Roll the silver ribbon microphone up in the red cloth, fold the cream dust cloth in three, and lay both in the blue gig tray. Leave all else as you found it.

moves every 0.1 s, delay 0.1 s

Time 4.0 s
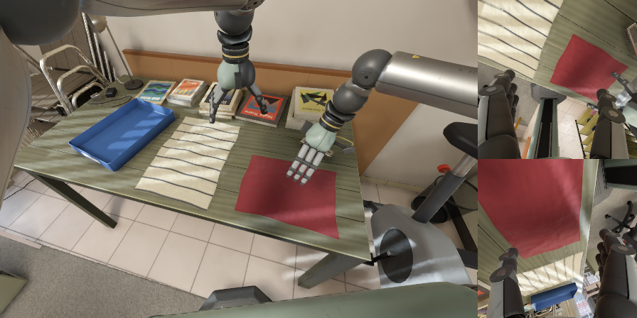C550 R547625352467593488465476409126t500425645i523574647m500574647r477574647e612545303 L496586368501600501600499509126t500576645i523426647m500426647r477426647e445508303

R517494513504496489500e495480500
R518492513505497489500e497480497
R519491512505498490500e498482496
R519490511504498491500e500485495
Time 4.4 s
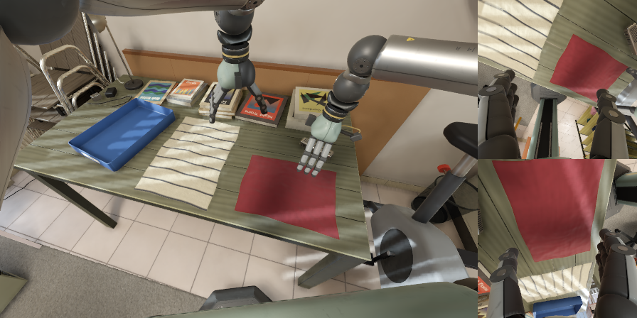C550 R557622359484598493468488406126t500425645i523574647m500574647r477574647e606532305 L496586368501600501600499509126t500576645i523426647m500426647r477426647e445508303

R518490510503498492500e500488495
R517491509503499493500e501489494
R514491508503500493500e502491494
R512491506503500494500e503494495
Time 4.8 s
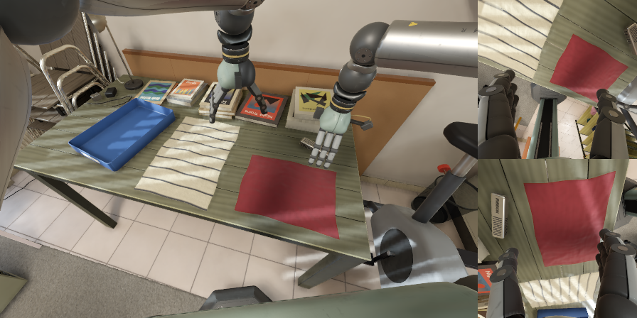C550 R564618363493600497469495405126t500425645i523574647m500574647r477574647e604526305 L496586368501600500600499509126t500576645i523426647m500426647r477426647e445508303

R509493504502499496500e505498495
R507495502501500497500e506500495
R504497501501500498500e506501495
R500498500
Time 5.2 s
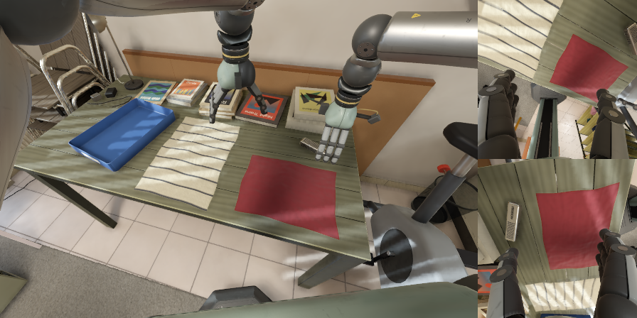C550 R569615365499600500469499405126t500425645i523574647m500574647r477574647e602522304 L496586368501600501600499509126t500576645i523426647m500426647r477426647e445508303

R499499499
hold
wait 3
R497501499
R497501498
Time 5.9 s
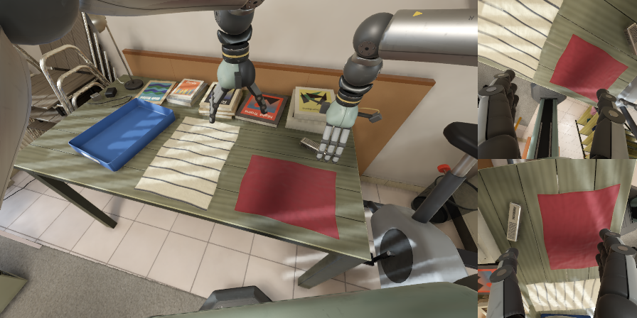C550 R569615365499600500469500405126t500425645i523574647m500574647r477574647e602521304 L496586368501600501600499509126t500576645i523426647m500426647r477426647e445508303

R497500498
hold
hold
hold
R493503502t500503500i500497500m500497500r500497500 L492507495t500497500i500503500m500503500r500503500
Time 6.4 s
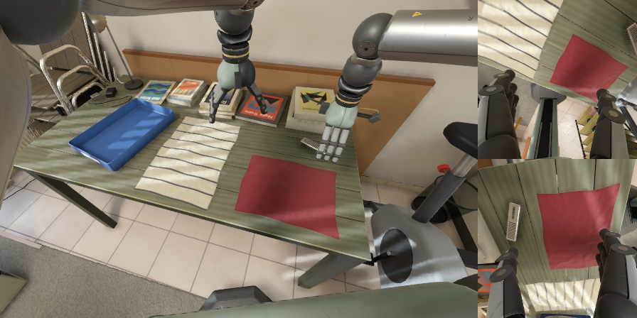C550 R569615365499600500469500405126t500425645i523574647m500574647r477574647e602521304 L496586368501600501600499509126t500576645i523426647m500426647r477426647e445508303

R486507505t500506500i500494500m500494500r500494500 L487514493t500493500i500507500m500507500r500507500
R475512510500500499500t500509500i500491500m500491500r500491500 L480522491500499500500t500491500i500509500m500509500r500509500
R466517514t500510500i500490500m500490500r500490500 L474529489t500490500i500510500m500510500r500510500
R461520518t500510500i500490500m500490500r500490500 L469534487t500490500i500510500m500510500r500510500
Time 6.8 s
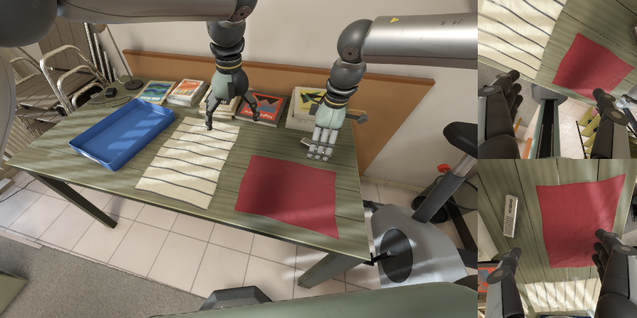C550 R561619369500600500469500405116t500432645i523566647m500566647r477566647e597522308 L491593365501600501599499510116t500568645i523434647m500434647r477434647e438509304

R459522519t500508499i500489499m500489499r500489499 L467538485500499500500t500492500i500511500m500511500r500511500
R458522519t500506499i500489499m500489499r500489499 L467539484t500494500i500511500m500511500r500511500
R457523519t500506500i500489500m500489500r500489500 L467539485t500494500i500511500m500511500r500511500
R457523520t500507500i500490500m500490500r500490500 L467539485t500494500i500511500m500511500r500511500
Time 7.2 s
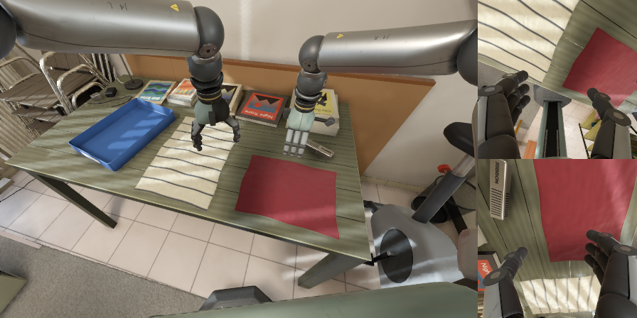C550 R542630378500600499469500405091t500442645i523551646m500551646r477551646e578529321 L476611358501600501599499511091t500558646i523449647m500449647r477449647e418516307

R457522520t500508499i500489500m500489500r500489500e465520516 L467539485500499500500t500492499i500511500m500511500r500511500
R460520518t500509500i500495500m500495500r500495500 L467538485t500491499i500511500m500511500r500511500
R465518515t500510500i500495500m500495500r500495500 L467537486t500491500i500512500m500512500r500512500
R475514511t500510500 L470535487500499501500t500490500i500512500m500512500r500512500
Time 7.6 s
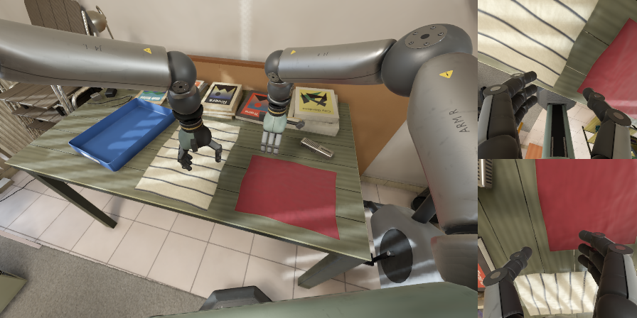C550 R525639386500600499469499405073t500451645i523542646m500542646r477542646e559538327 L463628352501600500599499512070t500550645i523462647m500462647r477462647e405524307

R484508507t500501500 L474531488t500490500i500505500m500505500r500505500
R493504503t500511499i500492499m500492499r500492499 L481523491t500490500i500505500m500505500r500505500
Rt500499500i500499500m500499500r500499500 L487515493t500490500
Rt500503499 L493507497t500489500
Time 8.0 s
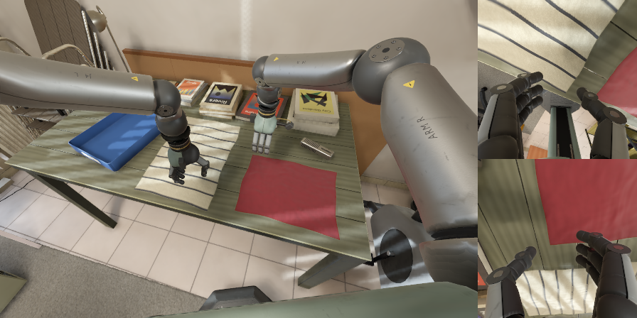C550 R521641388500600500469500405061t500458645i523537646m500537646r477537646e554540328 L455638348500600500599500513053t500540645i523469647m500469647r477469647e400529306

Rt500501500 Lt500493499i500505499m500505499r500505499
L498500499t500499500i500501500m500501500r500501500
R499500499500501499500 Lt500498500
Lt500498500
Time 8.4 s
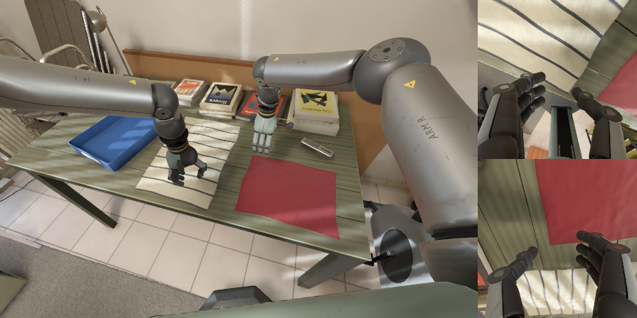C550 R521641388500600500469500405062t500459645i523539646m500539646r477539646e553540328 L454639348500600500599500513043t500533645i523472647m500472647r477472647e399530306

R498500499500500500500 Li500499500m500499500r500499500
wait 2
L498501499
R500500499
L497501499
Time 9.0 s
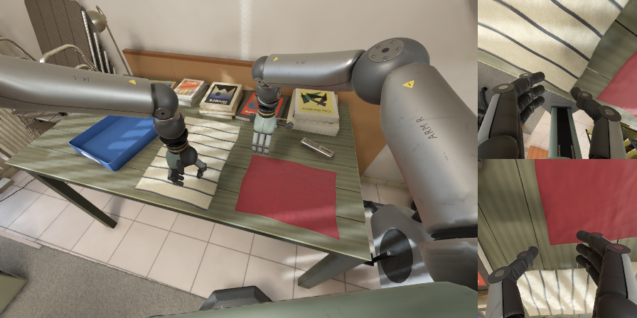C550 R521641388500600500469500405062t500459645i523539646m500539646r477539646e553540328 L454639348500600500599500513042t500531645i523471647m500471647r477471647e399530306

hold
hold
hold
B502500496
B509502485
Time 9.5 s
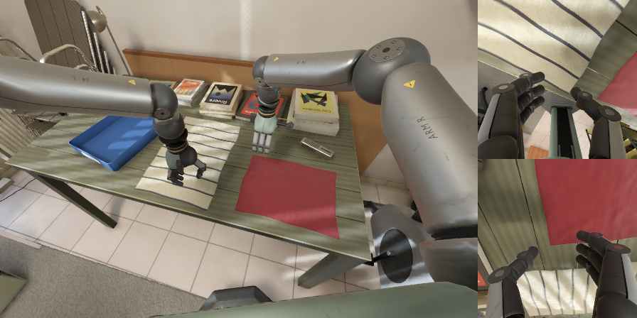C550 R521641388500600500469500405062t500459645i523539646m500539646r477539646e553540328 L454639348500600500599500513042t500531645i523471647m500471647r477471647e398530306

B518503470
B527504455
L499503502 B535505443
B539506435
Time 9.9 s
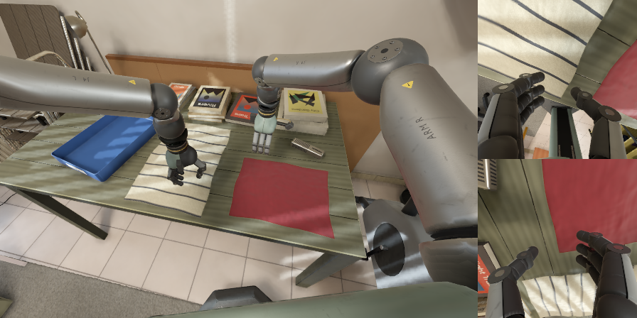C550 R522641389501600500469500405062t500459645i523539646m500539646r477539646e553541330 L454639349500600501599500513042t500531645i523471647m500471647r477471647e399530307

B541506432
B541506432
B539506436
B533505442
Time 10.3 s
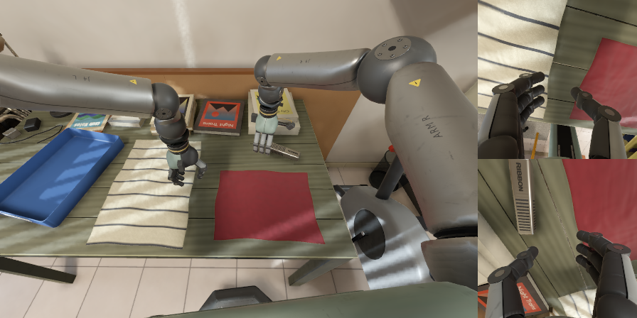C551 R525642386501600499469500405062t500459645i523539646m500539646r477539646e562538323 L457640345501600499599499513042t500531645i523471647m500471647r477471647e405528301

B526503454
R502499491 B518502468
B508501485
R494503496
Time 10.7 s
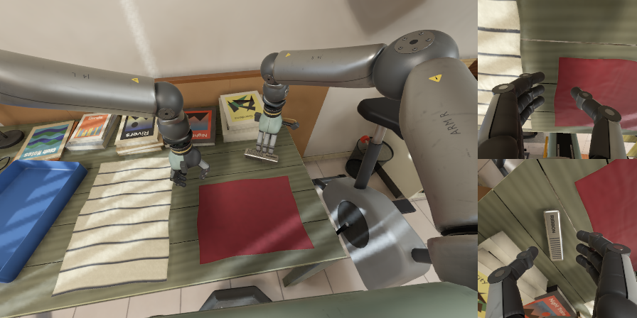C551 R525640385499600500469500405062t500459645i523539646m500539646r477539646e563537323 L458638344499600501599501513042t500531645i523471647m500471647r477471647e403527302

hold
hold
hold
hold
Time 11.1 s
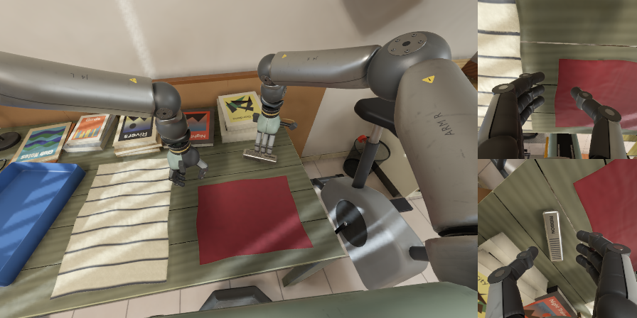C550 R525640385500600500469500405062t500459645i523539646m500539646r477539646e563537325 L458638345500600500599500513042t500531645i523471647m500471647r477471647e404527303

hold
hold
hold
hold
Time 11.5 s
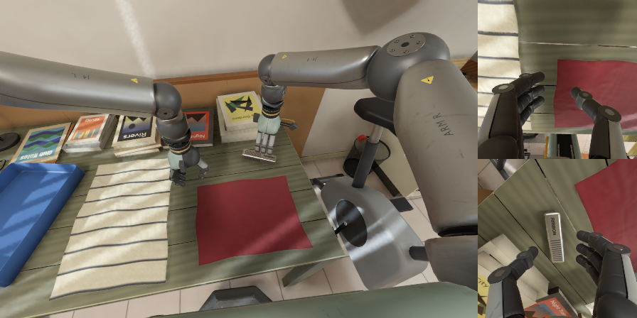C550 R525641385500600500469500405062t500459645i523539646m500539646r477539646e562538324 L457639345500600500599500513042t500531645i523471647m500471647r477471647e403528303

L500500498
R497509500500499500500
R493521503
R490527504500498500500
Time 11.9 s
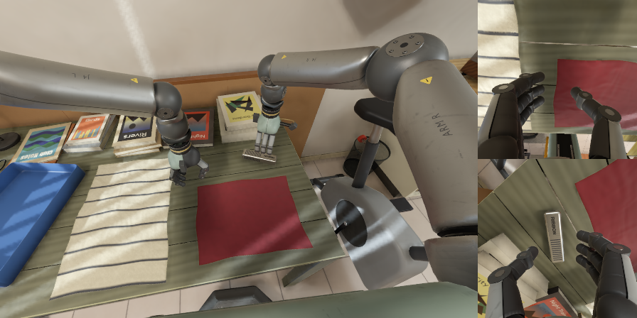C550 R525642386500600500470500405062t500459645i523539646m500539646r477539646e561539325 L458638345500600500599500513042t500531645i523471647m500471647r477471647e403527303

R490529504
R493527502500499500500
R497524498
R500523497
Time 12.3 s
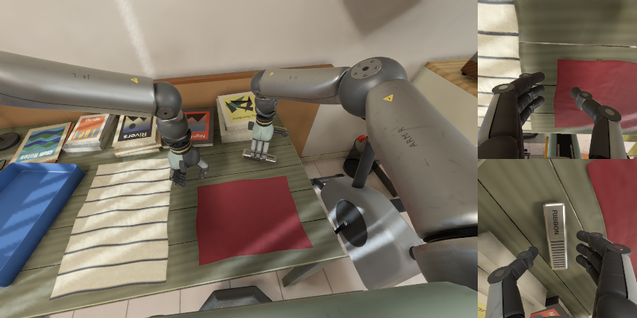C550 R521654389500600499472500404062t500459645i523539646m500539646r477539646e554548326 L458639345500600500599500513042t500531645i523471647m500471647r477471647e404527303

R500523497
R500514496
R500501495
R500497496
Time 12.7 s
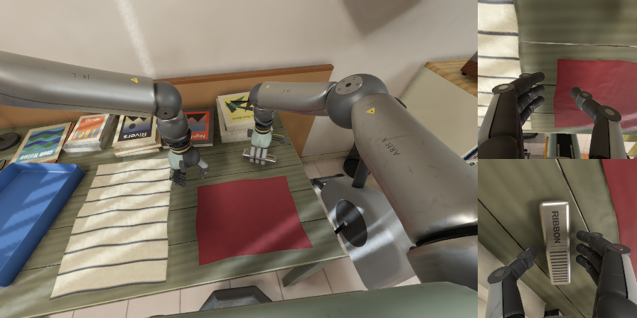C550 R521662389500600500472500404062t500459645i523539646m500539646r477539646e551554326 L458638345500600500599500513042t500531645i523471647m500471647r477471647e404527303

R501501495
R501503495
R501503496
R500503496
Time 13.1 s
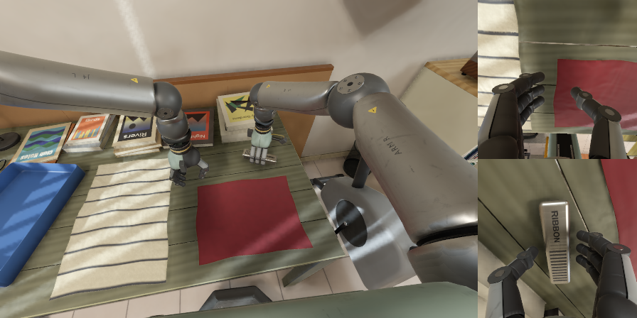C550 R521662389500600500472500404062t500459645i523539646m500539646r477539646e552554326 L458638345500600500599500513042t500531645i523471647m500471647r477471647e404527303

R500504496
hold
hold
hold
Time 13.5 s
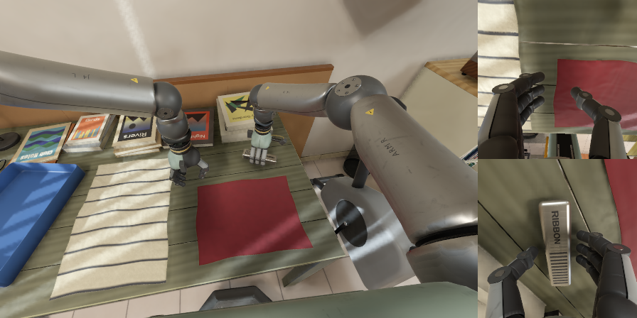C550 R521663389500600500472500404062t500459645i523539646m500539646r477539646e551555326 L458638345500600500599500513042t500531645i523471647m500471647r477471647e404527303

R501501495
R501503495
R501505496
R500505496
hold
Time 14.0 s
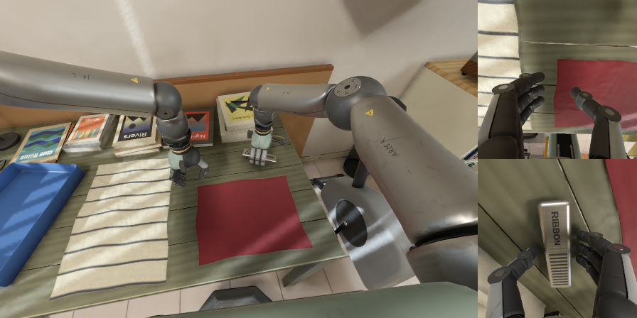C550 R521664389500600500472500404062t500459645i523539646m500539646r477539646e551556326 L458638345500600500599500513042t500531645i523471647m500471647r477471647e404527303

hold
R501501495
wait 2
R501502495
R501503495
R501504495
hold
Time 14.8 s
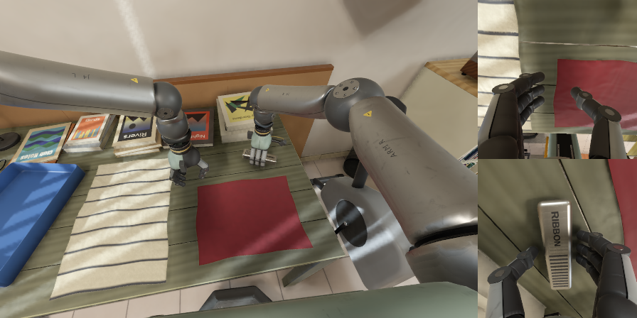C550 R521665389500600500472500404062t500459645i523539646m500539646r477539646e551556326 L458638345500600500599500513042t500531645i523471647m500471647r477471647e404527303

hold
hold
R501498496t500502500i500498500m500498500r500498500
R501495495t500506500i500494500m500494500r500494500
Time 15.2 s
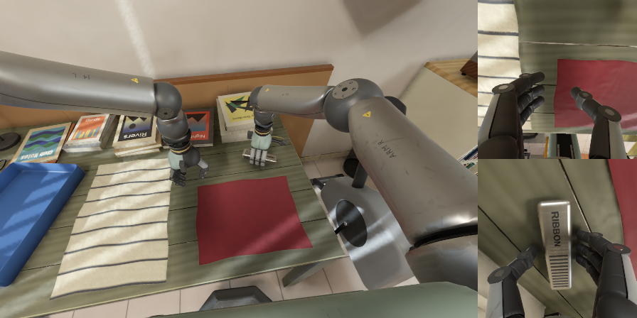C550 R521665389500600499472499404061t500459645i523538646m500538646r477538646e551556326 L458639345500600500599500513042t500531645i523471647m500471647r477471647e404528303

Rt500509500i500491500m500491500r500491500
Rt500511500i500489500m500489500r500489500
Rt500512500i500488500m500488500r500488500
Rt500503499i500499500m500499500r500499500
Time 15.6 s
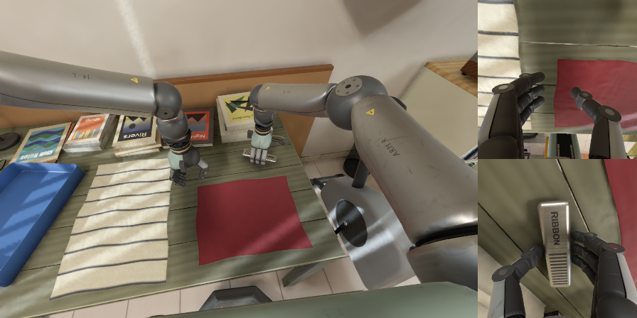C550 R521663389500600500472500404043t500468645i523529646m500529646r477529646e551555326 L458638345500600500599500513042t500531645i523471647m500471647r477471647e404527303

Rt500510497i500496499m500496499r500497499
Rt500517494i500493498m500493498r500493498
R500500496t500520493i500490497m500490497r500491497
Rt500520494i500488497m500488497r500488497
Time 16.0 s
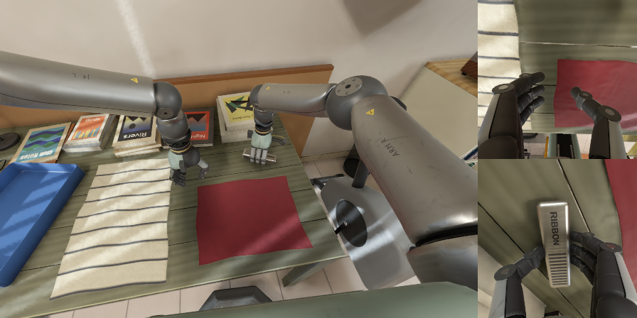C550 R521664389500600500472500404037t500472644i523527646m500527646r477527646e551555326 L458638345500600500599500513042t500531645i523471647m500471647r477471647e404527303

hold
hold
hold
hold
R501499495
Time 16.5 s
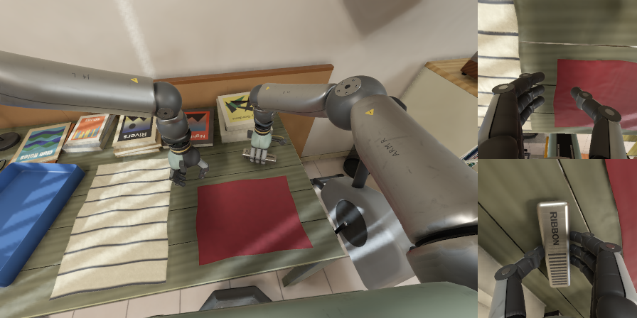C550 R521664389500600500472500404036t500472644i523526646m500526646r477526646e551555326 L458638345500600500599500513042t500531645i523471647m500471647r477471647e404527303

hold
R501499496
hold
hold
R501495495
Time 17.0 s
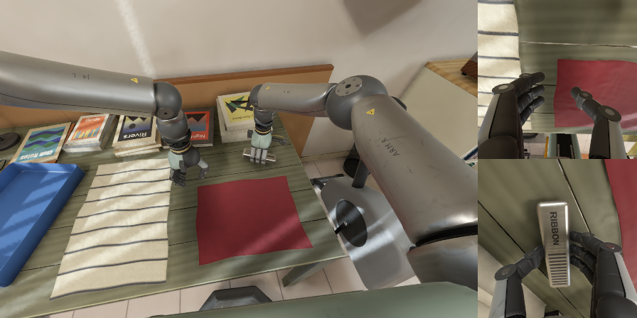C550 R521663389500600500472500404036t500472644i523526646m500526646r477526646e551555326 L458638345500600500599500513042t500531645i523471647m500471647r477471647e404527303

R501489495e495510499
R500481495e496507501
R500476492499502500500
R498475487499506500500
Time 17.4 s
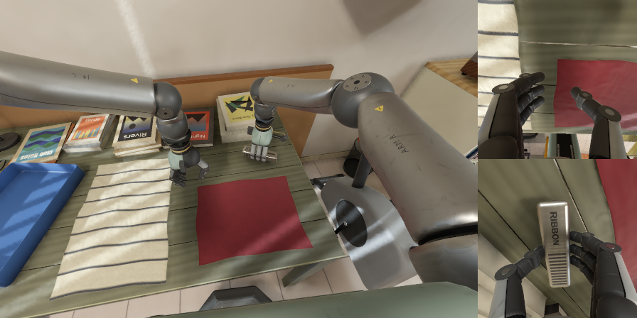C551 R521657389500600500472500404036t500472644i523526646m500526646r477526646e554553326 L458639345500600500599500513042t500531645i523471647m500471647r477471647e404527303

R496478481500509500500
R494482475500512500500
R493485470500516500500e513495498
R492487468500517500500e513497499
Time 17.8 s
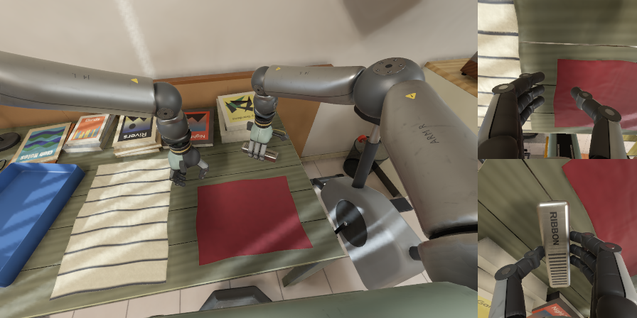C550 R518646380499600500454500411036t500472644i523526646m500526646r477526646e563544325 L458638345500600500599500513042t500531645i523471647m500471647r477471647e403527303

R492488467500517499500e512501499
R491491467500517500500e510501499
R491498466499517500500e507502499
R490499466499518500500e505499499
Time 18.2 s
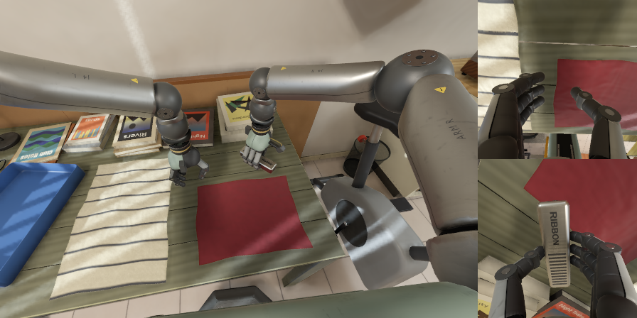C550 R515644366500600501433500426036t500472644i523526646m500526646r477526646e570543324 L458639345500600500599500513042t500531645i523471647m500471647r477471647e404528303

R491504464500518500500e505501499
R490505464500517500500
R490505464500517500500
R490505464499517500500
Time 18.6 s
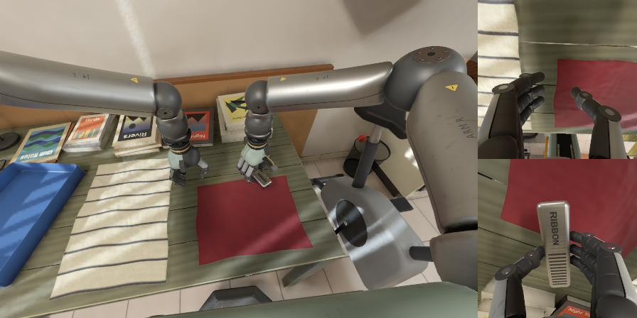C550 R511645351500600501416500446036t500472644i523526646m500526646r477526646e572543324 L458638345500600500599500513042t500531645i523471647m500471647r477471647e404527303

R490505464499518500500e503505500
R490506464500518500500e500499500
R490506465500517500500e500504501
R490509467500515500500e498512501
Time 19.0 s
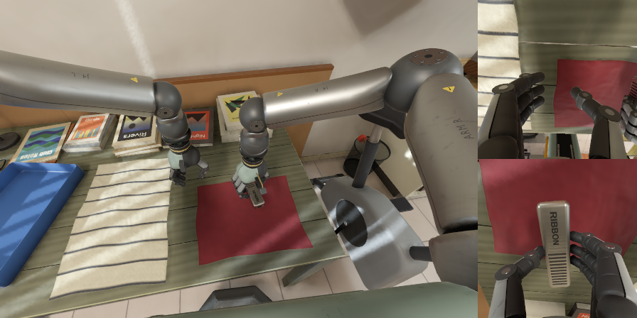C550 R507648338500600500405500467036t500472644i523526646m500526646r477526646e571543324 L458638345500600500599500513042t500531645i523471647m500471647r477471647e404528303

R491514471500512500500
R494520476499509500500
R494523480500506500500
R496523485500504499500
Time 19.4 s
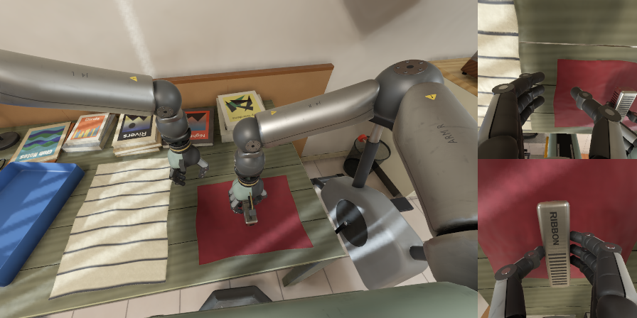C550 R504656325499600500401499484036t500472644i523526646m500526646r477526646e568550325 L458638345500600500599500513042t500531645i523471647m500471647r477471647e404527303

R497519490
R498513494500501500500
R499507497
hold
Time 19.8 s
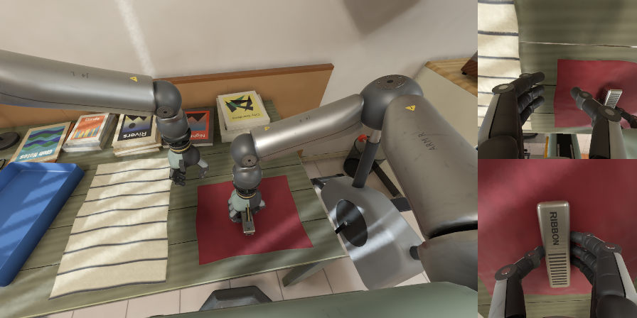C550 R504662323500600500401500487036t500472644i523526646m500526646r477526646e566554326 L458638345500600500599500513042t500531645i523471647m500471647r477471647e404527303

hold
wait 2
R498500499
hold
R498500498
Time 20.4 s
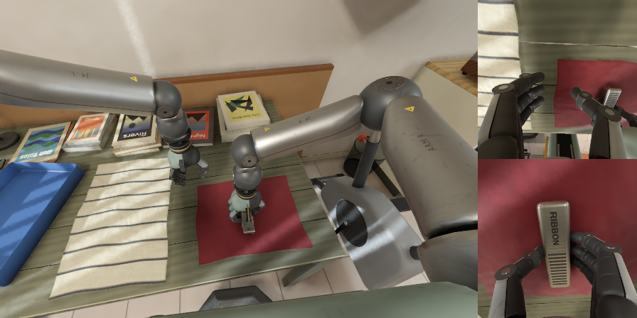C550 R503662323500600500401500487036t500472644i523526646m500526646r477526646e566555326 L458638345500600500599500513042t500531645i523471647m500471647r477471647e404527303

hold
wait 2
R499501498t500510498i500494499m500494499r500495499
Rt500501500i500499500m500499500r500499500
Rt500499500i500501500m500501500r500501500
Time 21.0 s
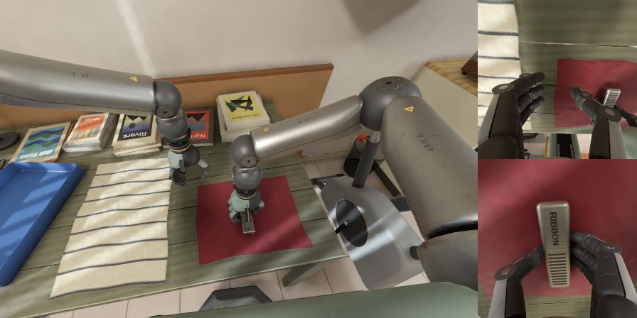C550 R503662323500600500401500487037t500472644i523526646m500526646r477526646e566555326 L458638345500600500599500513042t500531645i523471647m500471647r477471647e404527303

Ri500501500m500501500
Rt500500499i500501500m500501500r500501500
Ri500502500m500502500r500502500
Rt500496500i500505500m500505500r500505500
Rt500494500i500506500m500506500r500506500
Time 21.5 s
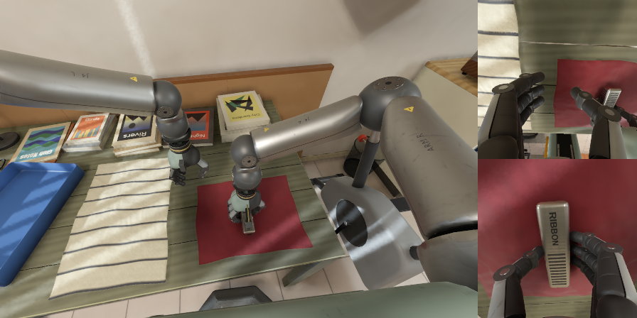C550 R503662323500600500401500487041t500469644i523529646m500528646r477528646e566555326 L458638345500600500599500513042t500531645i523471647m500471647r477471647e404527303

hold
hold
hold
hold
